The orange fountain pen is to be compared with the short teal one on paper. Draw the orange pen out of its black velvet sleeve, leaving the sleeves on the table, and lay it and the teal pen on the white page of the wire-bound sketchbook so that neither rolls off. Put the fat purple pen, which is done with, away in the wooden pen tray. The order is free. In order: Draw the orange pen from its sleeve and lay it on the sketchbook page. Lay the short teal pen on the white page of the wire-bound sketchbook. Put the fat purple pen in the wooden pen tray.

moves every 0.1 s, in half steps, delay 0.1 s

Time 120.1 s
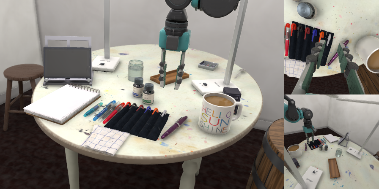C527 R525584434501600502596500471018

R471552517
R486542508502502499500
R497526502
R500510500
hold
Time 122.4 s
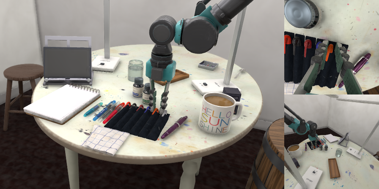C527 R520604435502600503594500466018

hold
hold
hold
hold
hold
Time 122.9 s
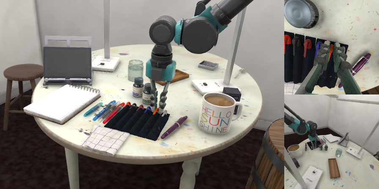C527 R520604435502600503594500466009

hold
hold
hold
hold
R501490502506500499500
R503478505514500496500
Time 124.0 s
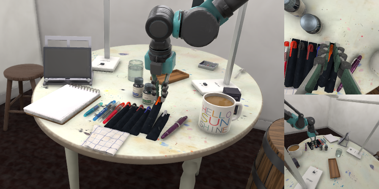C527 R522592440511595530594500466010

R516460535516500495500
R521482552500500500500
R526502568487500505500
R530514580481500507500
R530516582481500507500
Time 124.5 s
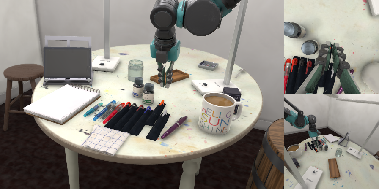C527 R528590456510596527594500466000

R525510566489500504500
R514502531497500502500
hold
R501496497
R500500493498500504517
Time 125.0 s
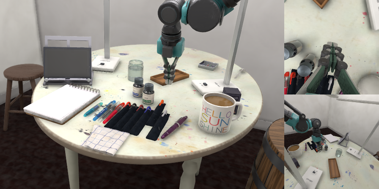C527 R531591465508597522594500466000

R498506480493500509500
R495514468491498512500
R491518457489498516500
R491518452486498520500
R491518457487498517500
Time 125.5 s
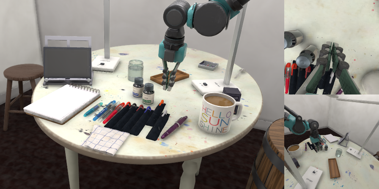C527 R529596456495599513594509467015

R492520470491498512500
R493524483495498507500
R493524492496500505500
R496520498
R498518501
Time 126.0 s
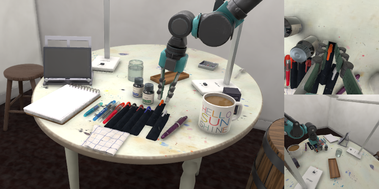C527 R526603451489599508593513467017

R500514500
R502508499
hold
hold
hold
R497498495
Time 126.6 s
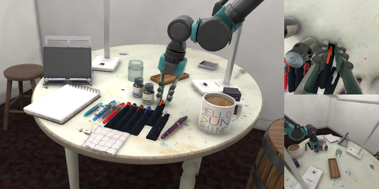C527 R526605452489599507593513467017

R495498491500498500483
hold
hold
hold
hold
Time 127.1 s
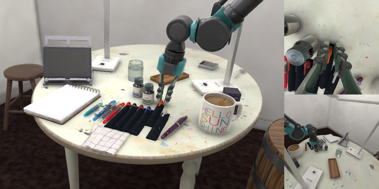C527 R526605451489599507594513468009

hold
R501498497
hold
hold
hold
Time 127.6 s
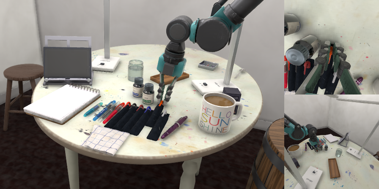C527 R525605450489599507594513468008

R502498499500500500510
R502498499500500500508
hold
hold
hold
hold
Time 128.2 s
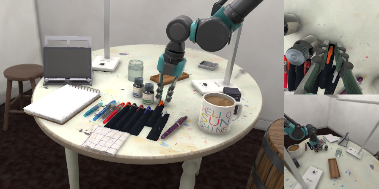C527 R526605450489599507594513468016

R502496499
R501496497
R500496493
R498496489
R498496489
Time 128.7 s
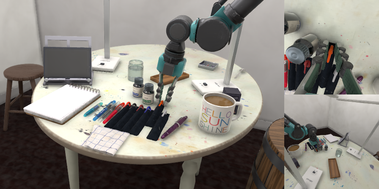C527 R525605449489599507594513468016

hold
hold
R502498499500500500484
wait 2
R502498499
hold
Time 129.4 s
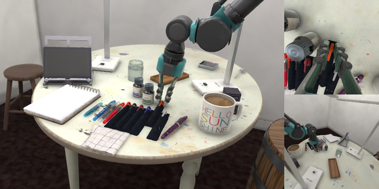C527 R525605448489599507594513468011

hold
hold
hold
R495494480503502498500
R487490459505502493500
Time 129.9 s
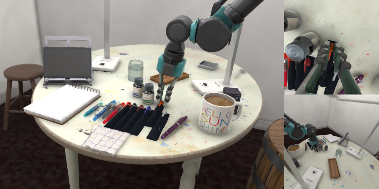C527 R525605448489599507594513467010

R481488448504502484500
R479486448502502480500
R488482463504502484500
R498476485511502487500
R503468501519502489500
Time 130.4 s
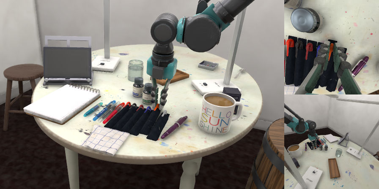C527 R521601437504599513594501466010

R503460510526500489500
R506452515529500490500
R507450517527500491500
R512456525522500494500
R514466531514500496500
